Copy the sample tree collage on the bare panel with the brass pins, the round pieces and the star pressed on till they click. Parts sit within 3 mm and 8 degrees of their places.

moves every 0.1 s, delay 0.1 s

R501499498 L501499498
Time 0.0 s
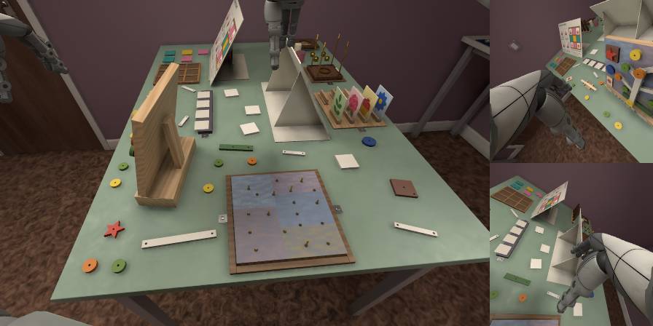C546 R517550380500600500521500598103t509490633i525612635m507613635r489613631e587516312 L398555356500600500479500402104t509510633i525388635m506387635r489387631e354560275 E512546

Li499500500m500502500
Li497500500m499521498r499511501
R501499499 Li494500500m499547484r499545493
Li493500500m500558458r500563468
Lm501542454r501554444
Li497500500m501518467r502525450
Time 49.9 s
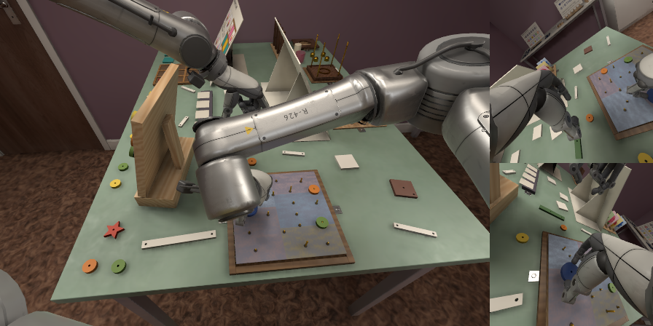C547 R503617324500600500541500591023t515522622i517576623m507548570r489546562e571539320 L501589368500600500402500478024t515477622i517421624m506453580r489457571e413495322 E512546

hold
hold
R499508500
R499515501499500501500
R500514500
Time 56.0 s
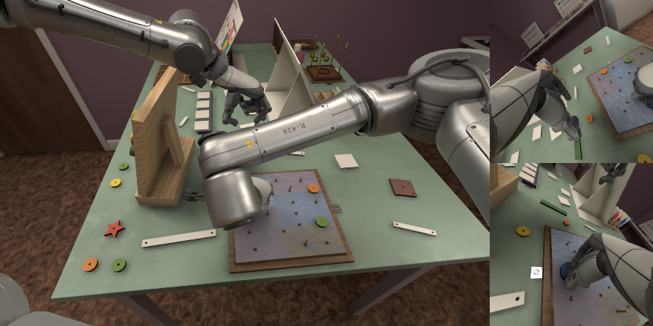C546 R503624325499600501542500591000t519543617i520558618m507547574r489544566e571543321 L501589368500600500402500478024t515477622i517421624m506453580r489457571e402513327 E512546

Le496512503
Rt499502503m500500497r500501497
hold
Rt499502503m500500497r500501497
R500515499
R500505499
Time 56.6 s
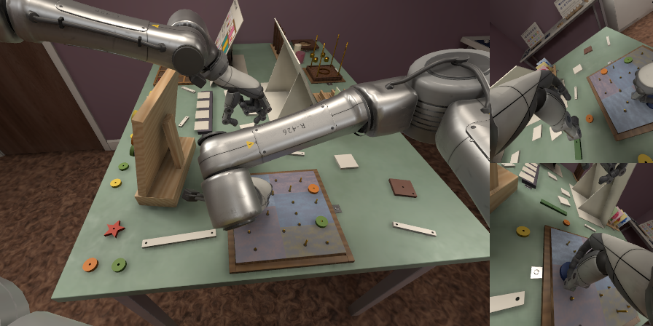C546 R503624325499600501542500591000t519543617i520558618m507547570r489545561e571543321 L501589369500600500402500478024t515477622i517421624m506453580r489457571e401516328 E512546

R501492498t499502503m500501498r500501499 L501498499500499500500t500499500i500502500
R504481498t499502501 L506489495499493500500t501495500i500505500
R509472496t499502500m500501499 L514477490499486500500
R525474492t499497500i500503501m500500502r500499502 L526477483500482501500t501496500i501505500
R541481490t497487502i498512503m500498507r500497506 L536485480501481500500t501496500i501505500
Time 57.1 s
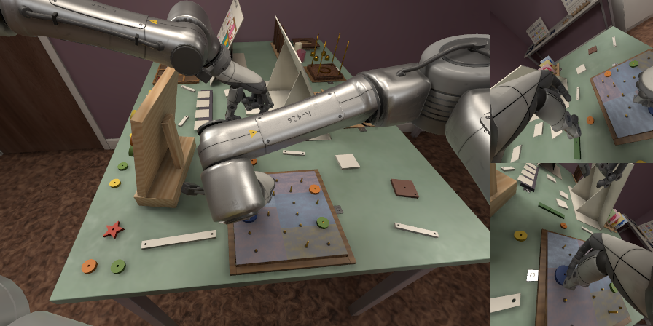C547 R506615323500600500541500591000t519544620i520558621m507548568r489546560e576535318 L505583366500600499406500465017t516473622i517425624m506453580r489457571e404509325 E512546

R551490490t497480502i497519503m500498509r500498507e550492486 L542495484500481500500t500499500i500502499
R553496490t497483501i497517501m500500507r500499506 L542500492500481500500t500496499i500504498m501500498r500499498
R553499490m500501506r500500506 L537504505500481500500t500499500i500501500m501500500r500500501
R552498489 L532506517500481499500i500501500r500500501
R552497488i500501500m500500503 L526511526500481499500t500497500i501504500m500500498r500500499e537510516
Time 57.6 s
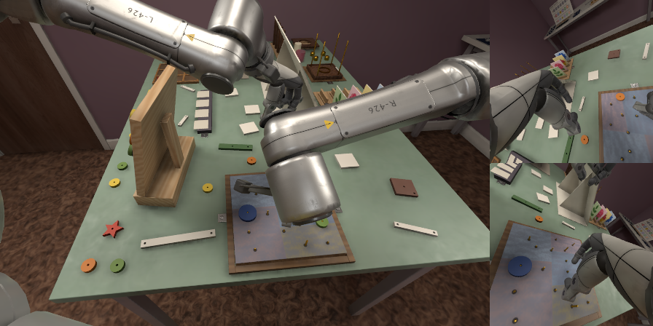C547 R534611318499600501541500591023t515523622i517579623m507547579r489544570e603530309 L526582364500600499426499433012t516470622i518430623m507453580r489457571e421509333 E512546

R552495488 L522515531501481500500t500501500i500499500m499500501r501500500e536512515
R552494489 L519522530501481500500t500498500i500502500m499500500r500500499e534517514
R552492490 L516529526501481500500t500501501i499498501m500500502r500500501
R551490490 L511538520501481500500
R550489489 L508544515501481500500
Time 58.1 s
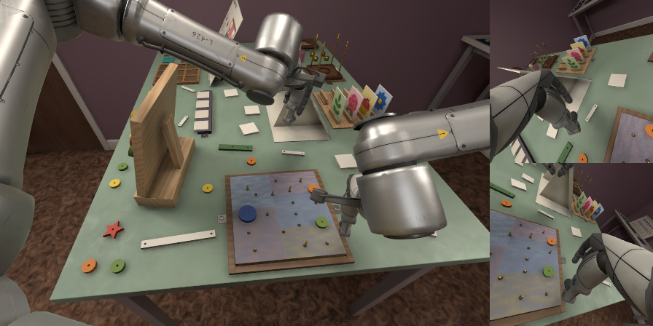C547 R562608313500600500541500591023t515523622i517579623m507547580r489544571e631525285 L535595379500600499453499412011t516469622i518430624m507453580r489457571e438518340 E512546

R544490490 L504549510501481499500e525536511
R537491492 L502549506501482499500e523536509
R526493494 L499543504500484500500e520530506
R517495496 L498534502500486500500
R509497498 L498522500500490500500
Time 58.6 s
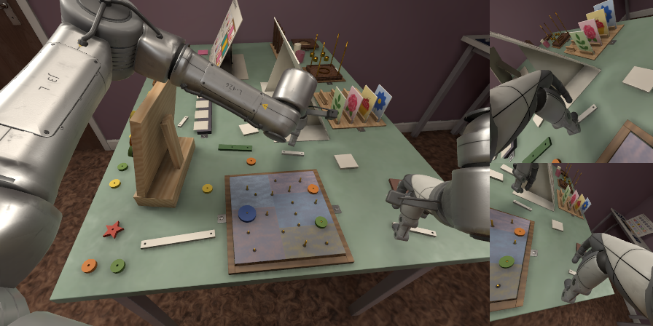C546 R579604310500600500541500591023t515523622i517579623m507547580r489544571e645521260 L537618383500600499481499402011t516469622i518429624m507453580r489457571e449534344 E512546

L499513499501494500500
R500499499 L499507500501496500500
hold
hold
hold
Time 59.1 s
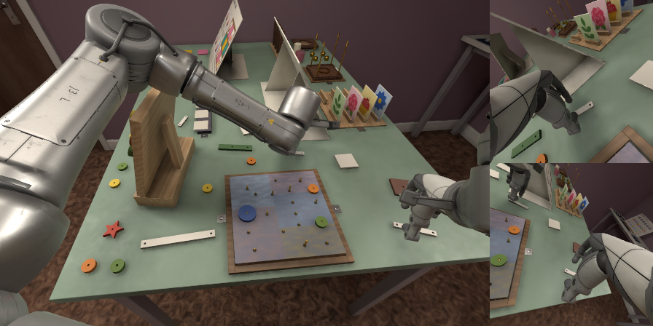C546 R581604309500600500541500591023t515523622i517579623m507547580r489544571e646521258 L537622383500600500488500401011t516469622i518429624m507453580r489457571e451537345 E512546

hold
hold
L498500499
R498499500 L497500500
R497499500 L497499500
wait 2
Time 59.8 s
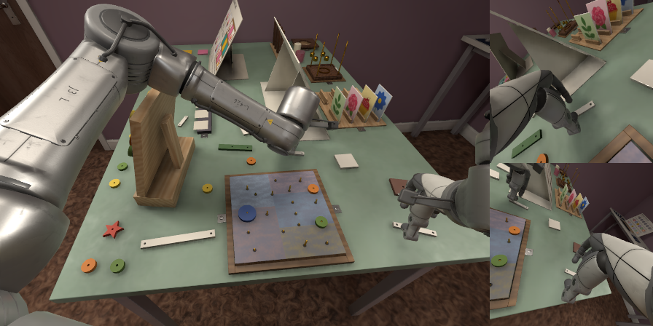C546 R580604310500600500541500591023t515523622i517579623m507547580r489544571e645521258 L537622383500600500488500401011t516469622i518429624m507453580r489457571e450537345 E512546

hold
L499508498
L499516498
L498518498
L498513499
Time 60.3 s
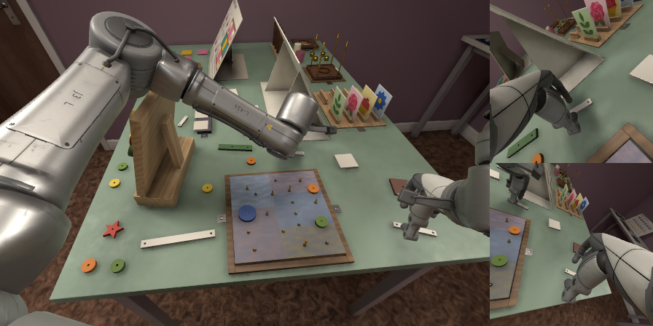C546 R580604310500600500541500591023t515523622i517579623m507547580r489544571e645521258 L537627382500600500488500401011t516469622i518429624m507453580r489457571e451541345 E512546

L499508499
L499505499
L499503499
hold
Lt500498500i500501501
Lt501495500i501504501
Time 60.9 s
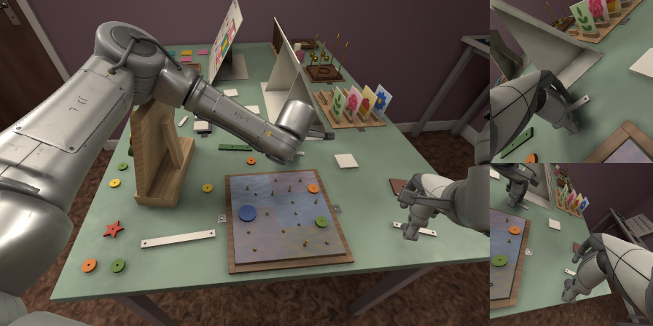C546 R580604310500600500541500591023t515523622i517579623m507547580r489544571e646521259 L537629383500600500488500401011t516469622i518430623m507453580r489457571e451543345 E512546

hold
L499503498t501495500i501505500
Lt501495500i500505500
Lt501495500
Lt501495500i500504501
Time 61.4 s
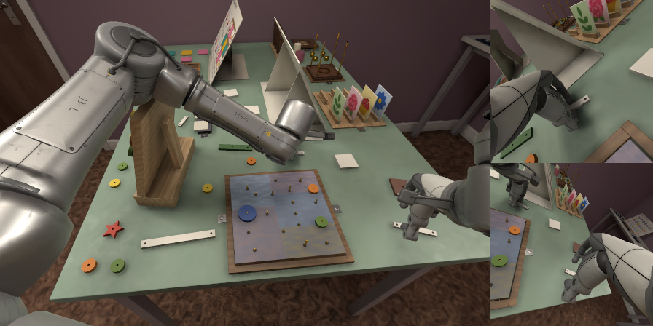C546 R580604310500600500541500591023t515523622i517579623m507547580r489544571e646521259 L537629383500600500488500401002t518462622i519435623m507453580r489457571e451543345 E512546

Lt500498499i500501500
Lt500496498i501504498m500500497r500500497
Lt500496498
Li501505499m500500496r500500497
Lt500496499m500500497r500500497
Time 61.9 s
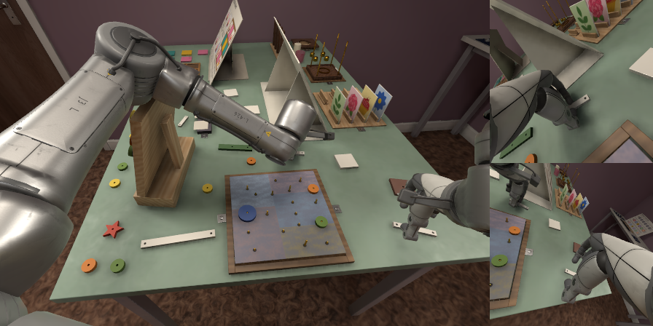C546 R580604310500600500541500591023t515523622i517579623m507547580r489544571e645521259 L537629383500600500488500401000t518461622i519436622m507453577r489457568e451543345 E512546

Lt500496499m500500497r500500497
Lt500496499m500500497r500500497
Lt500496499i500504499m500500497r500499497
L499501498
L499495498t500496499m500500497r500499498e502495500
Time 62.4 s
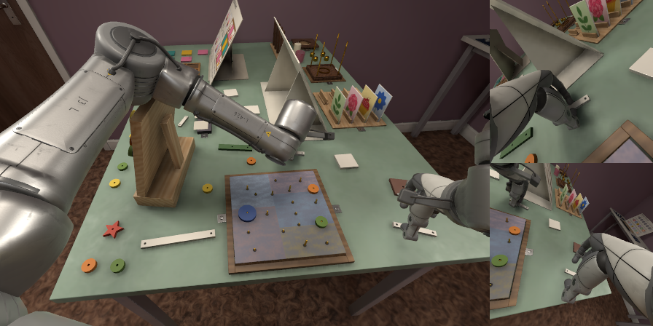C546 R580604310500600500541500591023t515523622i517579623m507547580r489544571e645521259 L537629383500600500488500401000t518461622i519436623m507453572r489456563e451543345 E512546

L498488498e502488499
L498478496t500496499m500499498r500499499e498485499
L496473492499501500500e494482498
L494468482500504500500
L490471471500506500500
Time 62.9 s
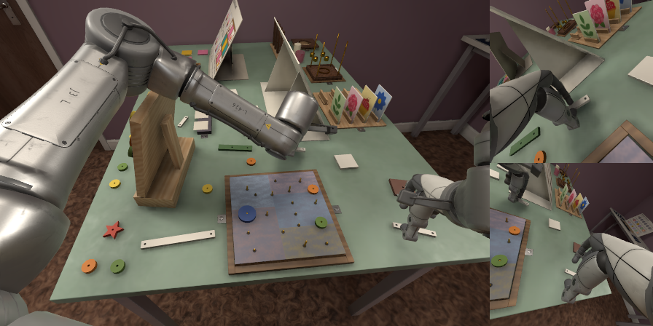C546 R580604310500600500541500591023t515523622i517579623m507547580r489544571e645521258 L535619379500600500486500401001t518461622i519436623m507452570r489455562e448534344 E512546

L488477462500507500500
L486486457499508500500e482487497
L485494454499509501500e483491498
L485498453499510501500e485494498
L485500453499509500500e485499499
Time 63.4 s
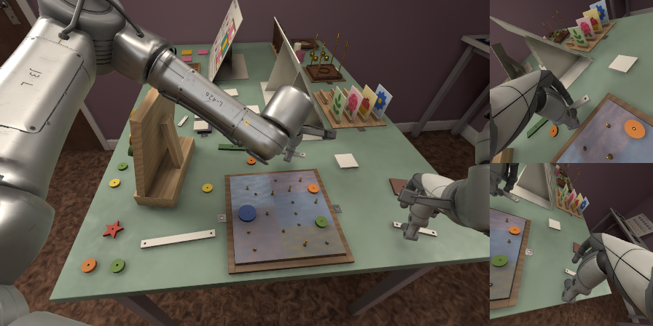C546 R580604310500600500541500591023t515523622i517579623m507547580r489544571e646521259 L529612357500600500471500404001t518461622i519436623m507452570r489455562e438528343 E512546

R499500499 L484501454499508500500e488501499
L486503458499507500500e491503500
L488506464499507501500e494506501
L492509476499505501500e499509501
L496511487500503500500e500510502
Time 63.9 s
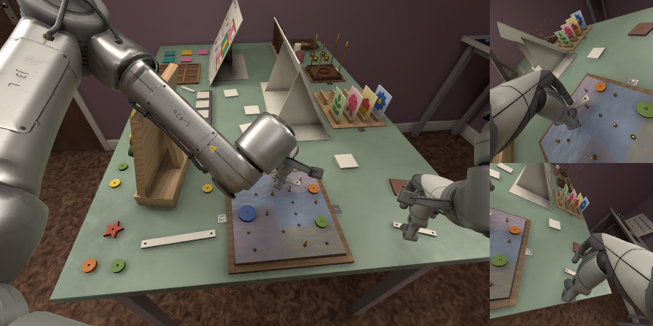C546 R580604310500600500541500591023t515523622i517579623m507547580r489544571e646521259 L523614339500600500460500408001t518461622i519436623m507452570r489455562e434530343 E512546

L498509494500502500500
L499504498
hold
hold
hold
hold
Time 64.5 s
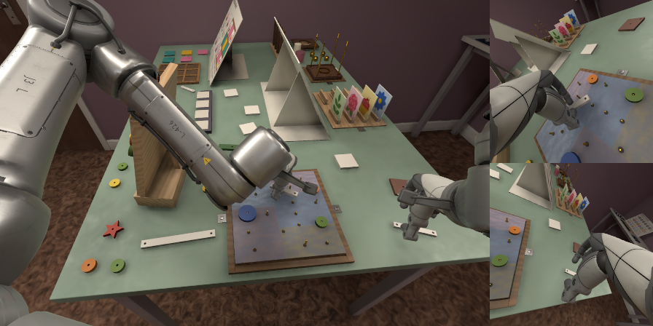C546 R580604310500600500541500591023t515523622i517579623m507547580r489544571e646521259 L523617337500600500458500409001t518461622i519436623m507452570r489455562e435531343 E512546

Lt500495499
Lt500496499
Lt500496498
Lt500496498
L499500499t500496498
L499504497500501499500t500496499
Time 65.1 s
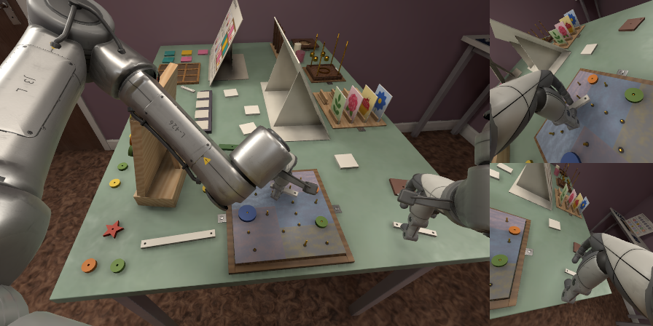C546 R580604310500600500541500591023t515523622i517579623m507547580r489544571e646521259 L523617337500600500458500409001t518461622i519436623m507452570r489455562e435531343 E512546

L498507496t499496499
L498507497t499496499
L499505499t499496499
L499503500t499496498
L499503501t499496498
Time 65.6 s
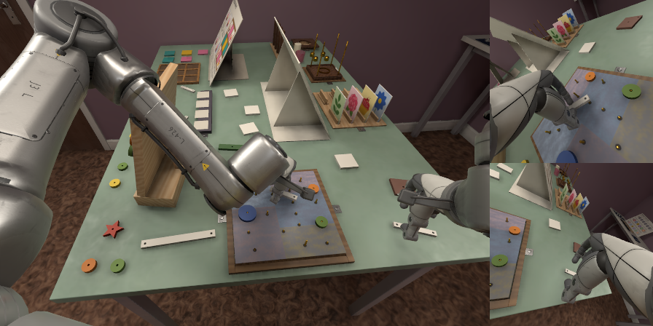C546 R580604310500600500541500591023t515523622i517579623m507547580r489544571e646521259 L523620336501600500457500410001t518461622i519436623m507452570r489455562e435535344 E512546

L499504501t499496498
L499505500t499496499
L499505499t499496499
L499499500t499496499
L499499500t499496499
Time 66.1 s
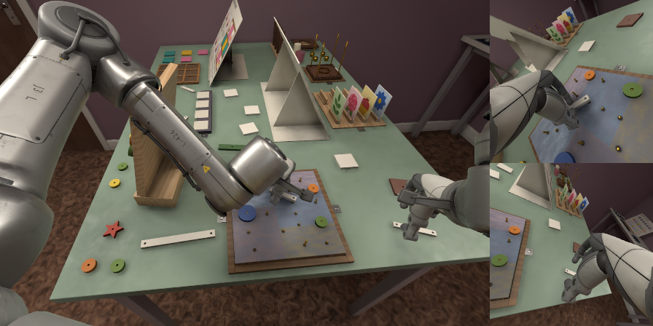C546 R580604310500600500541500591023t515523622i517579623m507547580r489544571e645521259 L523621337501600500457500410001t518461622i519436623m507452570r489455562e434536344 E512546

Lt499496499
Lt499496499
Lt499496499
Lt499496499
L499497499t499496498
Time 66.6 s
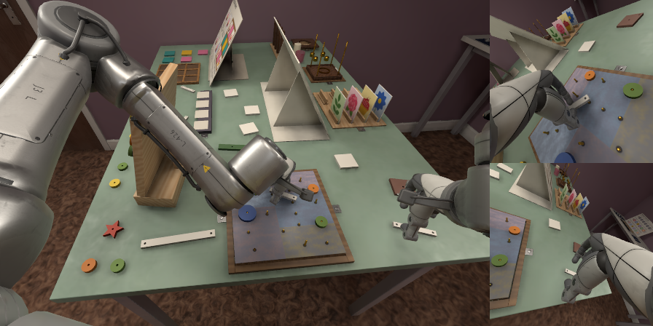C546 R580604310500600500541500591023t515523622i517579623m507547580r489544571e645521259 L523621337501600500457500410001t518461622i519436623m507452570r489455562e434536344 E512546

L499495498t499495498
L499492498t499495498i501505498
L499491498501501500500t499496499
L499493498t499496499
Lt499496499
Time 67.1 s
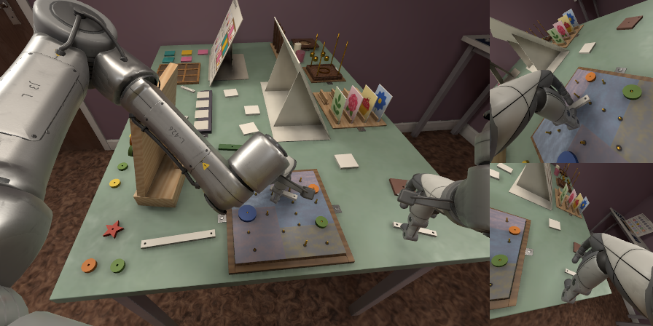C546 R580604310500600500541500591023t515523622i517579623m507547580r489544571e646521259 L523618336501600500456501410001t518461622i519436623m507452570r489455562e434534344 E512546

Lt499495499
Lt499495499
Lt499495498
Lt499495498e507487498
Lt499495498e513472496
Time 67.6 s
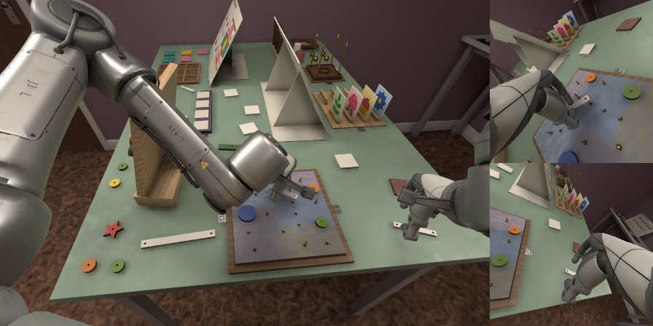C546 R580604310500600500541500591023t515523622i517579623m507547580r489544571e646521259 L523618336501600500456500410001t518461622i519436623m507452570r489455562e435532343 E512546

L500499499t499495498e518464494
Lt499495498e521465492
Lt499495498e521467491
Lt499496499
L498499500t499496499e506491497
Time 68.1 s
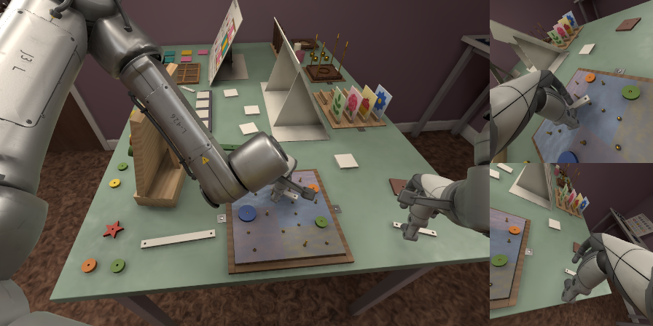C546 R580604310500600500541500591023t515523622i517579623m507547580r489544571e645521259 L523618336501600501456501410001t518461622i519436623m507452570r489455562e444516340 E512546

L498499500t499496499e504497498
Lt499495498e502499499
Lt499495498
Lt499495498
L498501500500499500500t499495498
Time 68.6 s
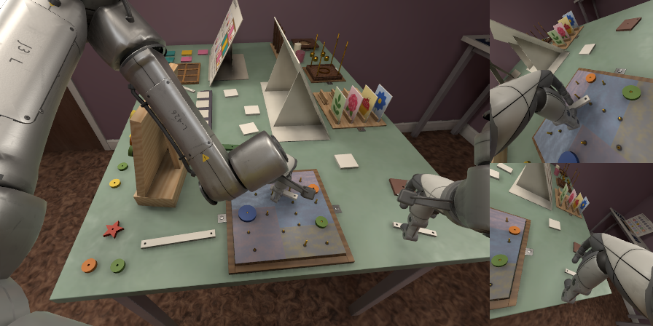C546 R580604310500600500541500591023t515523622i517579623m507547580r489544571e646521259 L523618336501600500456501410001t518461622i519436623m507452570r489455562e445515340 E512546

L498502500499498500500t499495498
L498503500t499495498
L499503500t499496499
L499503500t499496499
L499503501t499495499
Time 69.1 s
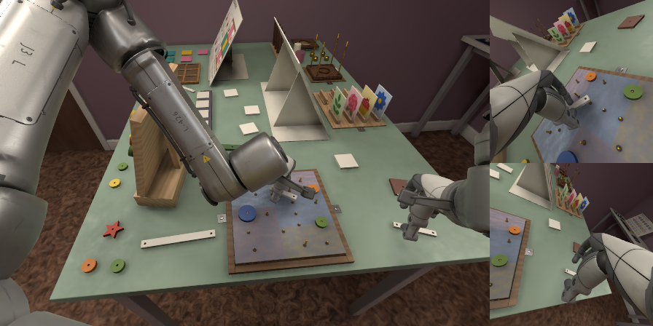C546 R580604310500600500541500591023t515523622i517579623m507547580r489544571e646521259 L523620337500600499458500409001t518461622i519436623m507452570r489455562e445516340 E512546

L499504501t499495498
L499505500t499495498
L499505499t499495498
L498506499t499496499
L498507499t499496499
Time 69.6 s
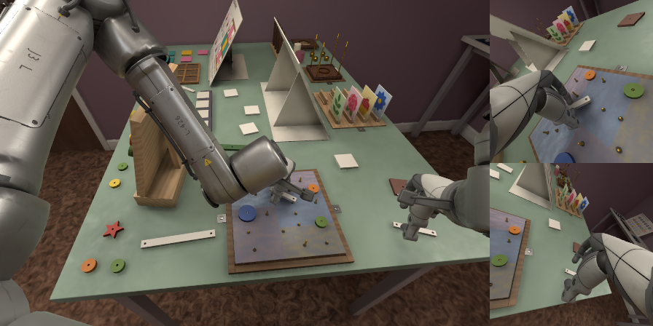C546 R580604310500600500541500591023t515523622i517579623m507547580r489544571e645521259 L523622337500600499458500409001t518461622i519436623m507452570r489455562e445519341 E512546

L499505499t499495499
L499503499t499495499
Lt499495498
Lt499495498
Lt499495498
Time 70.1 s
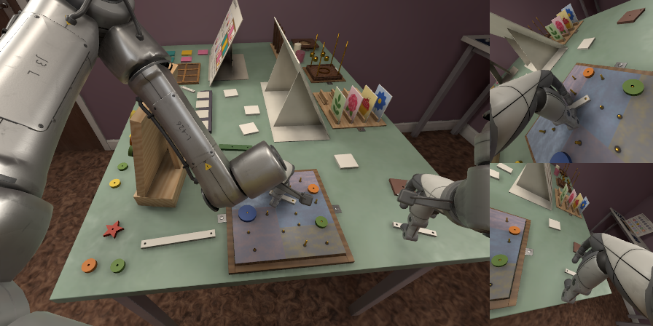C546 R580604310500600500541500591023t515523622i517579623m507547580r489544571e646521259 L523624337500600500458500409001t518461622i519436623m507452570r489455562e445521342 E512546

Lt499496499i501503499
L499499499t499499500i500501500
L499498499t500501500i500499500
hold
L499498500t500501500i500499500
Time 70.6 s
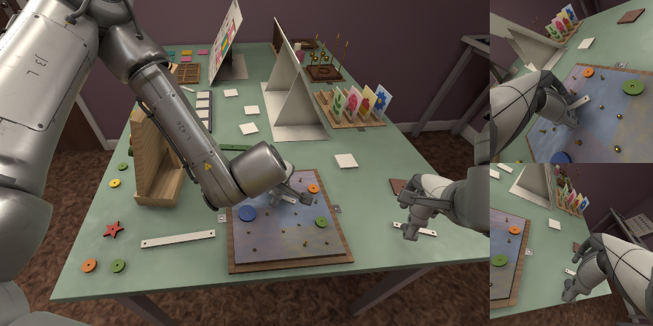C546 R580604310500600500541500591023t515523622i517579623m507547580r489544571e646521259 L523624337500600499458500409003t517463622i519435623m507452570r489455562e445521341 E512546

L499495500t500501500i500499500
L499492500501500501500t500503500i500497500
L497483503501499501500t499504500i499497500e499483494
R497499500i500499500 L495473509500498500500t500502500i499500500m500501505r500501504e492474490
R482501505500497500500t500502500i500498500 L490468521500496500500t499504500i499497500m500500507r500501506
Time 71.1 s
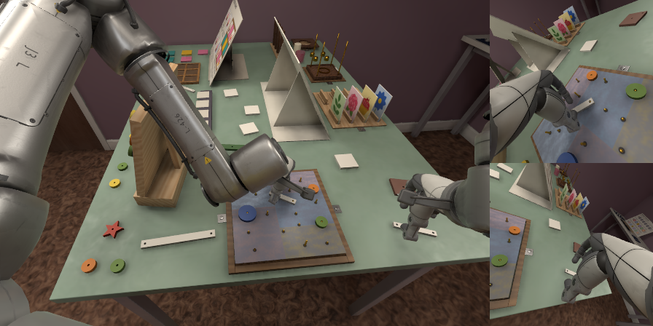C546 R579604310500600500541500591023t515523622i517578623m507547580r489544571e645521259 L521616340500600500460500408007t517466622i518433623m507453572r489455564e443514339 E512546

R464504511500494500500t500501500i500500501 L484468533500494500500t499506500i499494501m500500507r500501506
R451507517500492499500t500502500i500499500 L479472543500492500500t499509500i499490500m500500505r500501505
R447508518500493499500t500499500 L477476546500492500500t499508500m500500504e474482488
R446508518500494500500 L476479546500493500500t499505500r500501502e477485489
R447507517500494501500 L475479545501494500500r500500501e478488490
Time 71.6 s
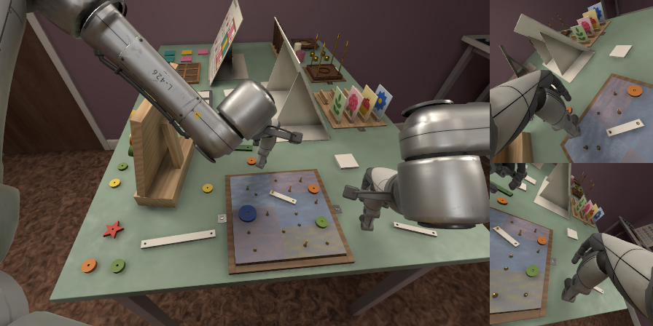C547 R557608318501600500531500595022t515524622i517577623m507547580r489544571e629525287 L512604360500600499471499404022t515476622i517423623m507453580r489457570e430503332 E512546

R447506517501494500500 L473480545501494500500e480491491
R447506517501494500500 L472481544501495500500e482493491
R447505518501493501500 L471481544501496500500e480500494
R447504518500493501500 L471480543501496500500e478506496
R447503518500493501500 L469480542500497500500e481505496
